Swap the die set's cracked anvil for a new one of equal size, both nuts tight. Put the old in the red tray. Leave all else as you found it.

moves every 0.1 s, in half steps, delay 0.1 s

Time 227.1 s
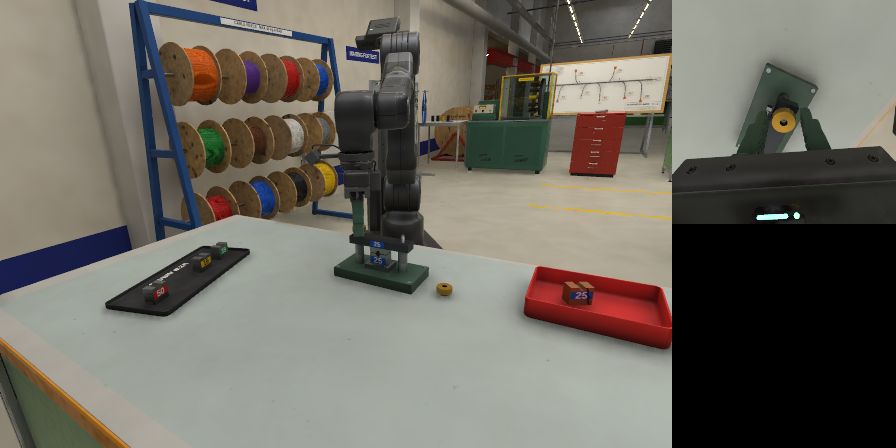C518 R514560429500600500487500599038e548469509

hold
hold
hold
hold
hold
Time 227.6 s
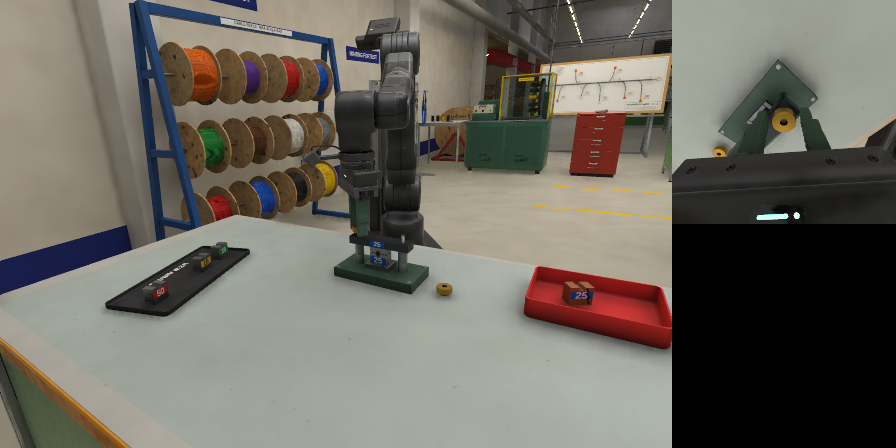C518 R514560429500600500476500597038e548469509

hold
hold
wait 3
R502498503500508500500
R502498503500548500500
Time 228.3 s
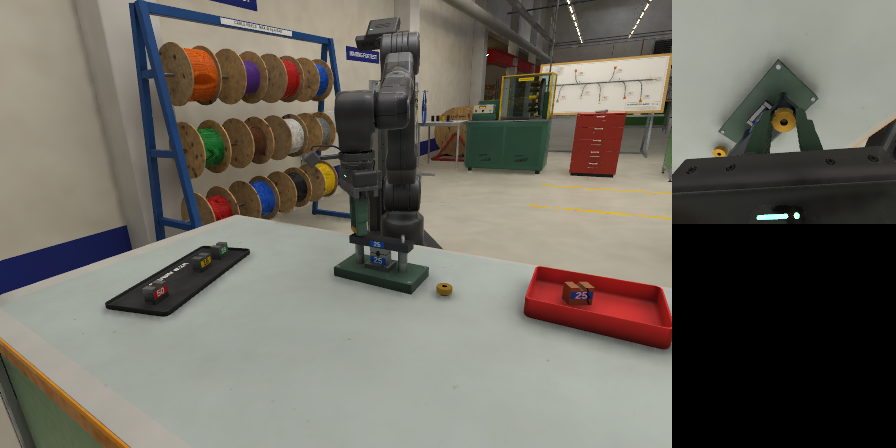C518 R514560429500600500477500597027e548469509

R502500503500594500500
R502500503500616500500
R502500503500620500500
R502500503500620500500
